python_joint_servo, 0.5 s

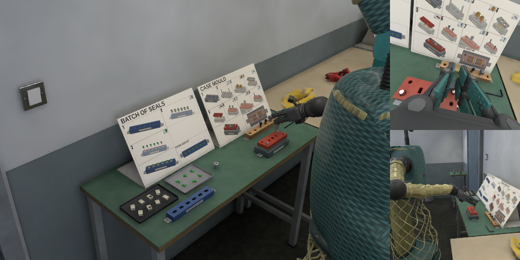R joints 75 61 82 129 14 51 77, 711 -163 142, 79 29 -54, 35 -94 0, 12. Torso joints 704. Base. Camera -655 904 1058, 78 -37 -50, -43 -90 0
arm.servo_j([1.316, 1.068, 1.425, 2.259, 0.240, 0.884, 1.350])
arm.gripper.move(0.012)
torso.move(0.704)
base.move(0.000, 0.000, 0.000)

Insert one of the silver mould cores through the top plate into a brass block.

arm.servo_j([1.285, 1.052, 1.416, 2.283, 0.186, 0.914, 1.381])
arm.gripper.move(0.000)
